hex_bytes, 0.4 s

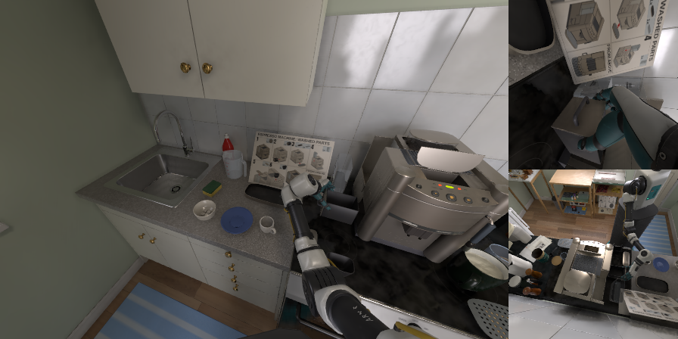R 315 558 524, 66 73 -17, 25 0 97, 82, tips 15 0 125, 21 99 126, 4 96 126, -12 95 122, -27 93 108. Base. Camera 1576, -1 59 80, 100 1 0

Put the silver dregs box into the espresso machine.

6A07BF9747ED7FF7EB4C1800800800800800800800800800800800800800800800800800800
